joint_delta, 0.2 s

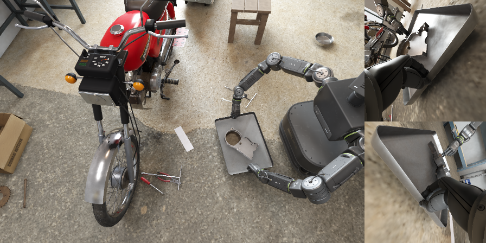R joints 57 59 -92 77 129 -38 -111, 496 -298 60, 30 1 -95, -2 100 0, 0, tips 13 34 104, 19 43 104, 5 43 106, -9 36 47, -18 36 43. L joints 89 30 -144 90 47 7 9, 492 118 61, 30 0 -96, 0 100 0, 0, tips 13 -35 104, 19 -44 105, 6 -44 105, -8 -36 47, -18 -35 42. Torso joints 40. Base. Camera 883 484 1551, -1 -48 -88, -99 15 -7

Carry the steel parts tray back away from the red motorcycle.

R532470450548455563584500t508543465i494478486m497474479r500499500l500500500 L512541465484405554568500t507456464i495523485m497525482r500500500l500500500 B500500500
